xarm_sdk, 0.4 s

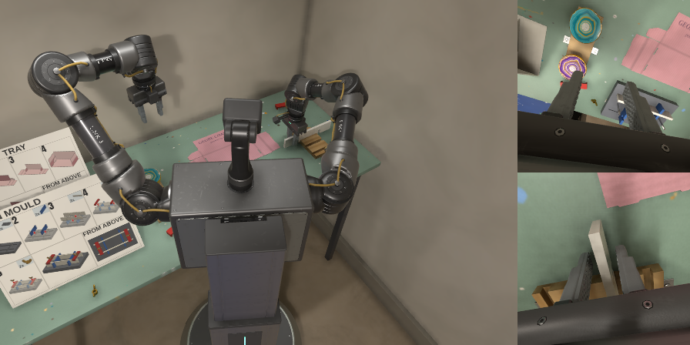R 604 -256 36, 0 1 -100, 89 45 0, 30. L 431 270 341, 0 0 -100, 59 -81 0, 50. Base. Camera -596 39 1197, 66 -9 -75, -9 -100 3
right.set_servo_cartesian([603.6, -255.5, 36.0, -179.9, -0.4, 117.0])
right.set_gripper_position(228)
left.set_servo_cartesian([430.8, 270.1, 341.1, -179.8, 0.2, 36.1])
left.set_gripper_position(386)
base.move(0.0, 0.0, 0.0)

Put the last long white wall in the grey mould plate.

right.set_servo_cartesian([603.7, -255.5, 36.8, -180.0, -0.3, 116.9])
right.set_gripper_position(0)
left.set_servo_cartesian([430.5, 270.3, 341.1, -179.8, 0.2, 36.1])
